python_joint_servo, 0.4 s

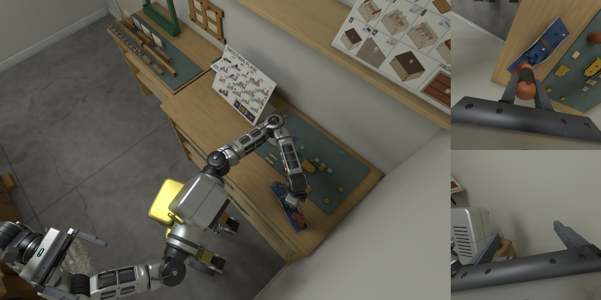R joints 58 146 47 70 -38 115 -159, -39 -273 683, 97 6 -24, 8 -99 7, 110. L joints 97 59 -85 118 -87 93 -131, 402 224 187, 12 -2 -99, 18 98 0, 31. Torso joints 435. Base. Camera 314 -164 1321, -23 41 -88, 93 37 -7
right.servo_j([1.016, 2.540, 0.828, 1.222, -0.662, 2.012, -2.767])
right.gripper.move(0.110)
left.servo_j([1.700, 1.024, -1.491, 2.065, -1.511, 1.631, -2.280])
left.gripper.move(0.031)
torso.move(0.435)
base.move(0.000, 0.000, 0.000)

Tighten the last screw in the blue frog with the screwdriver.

right.servo_j([1.016, 2.540, 0.828, 1.220, -0.662, 2.013, -2.769])
left.servo_j([1.722, 1.015, -1.499, 2.058, -1.493, 1.647, -2.167])
left.gripper.move(0.000)
